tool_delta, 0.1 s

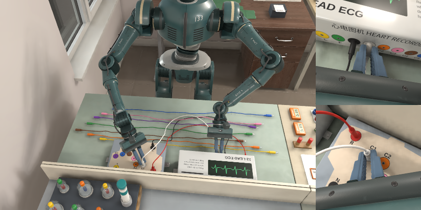R -116 1084 645, 35 76 -54, -83 -1 -55, 11. L 237 1101 687, -8 64 -77, -99 1 12, 11. Base. Camera 1145, -3 74 67, 100 4 0

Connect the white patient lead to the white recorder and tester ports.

R492499508502498500489 L505500505500501500489 B500500500
